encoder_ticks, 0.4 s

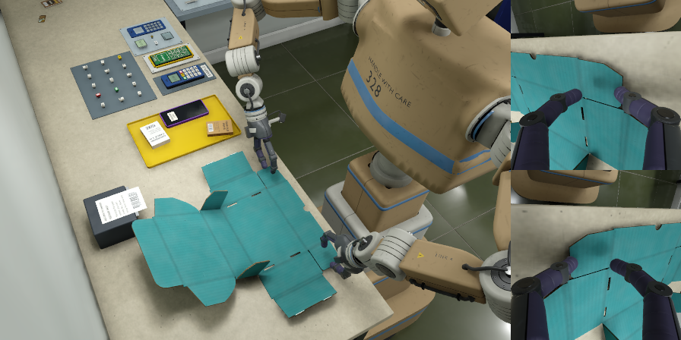R joints 76 48 -98 113 -48 -1 57, 328 -154 37, -1 52 -85, -2 85 52, 38, tips 0 -30 147, 0 25 147. L joints 89 48 -118 116 -34 -1 63, 321 161 37, 1 -52 -85, -2 85 -52, 38, tips 0 30 147, 0 -24 147. Torso joints 504. Base. Camera 747 568 1053, -29 -56 -78, -90 44 2
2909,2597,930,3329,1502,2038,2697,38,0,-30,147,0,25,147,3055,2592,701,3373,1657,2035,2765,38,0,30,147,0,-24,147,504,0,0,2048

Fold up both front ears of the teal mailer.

2943,2589,954,3369,1476,2046,2759,22,0,-21,145,0,25,147,3100,2583,711,3409,1643,2041,2821,23,0,21,145,0,-25,146,505,0,0,2048
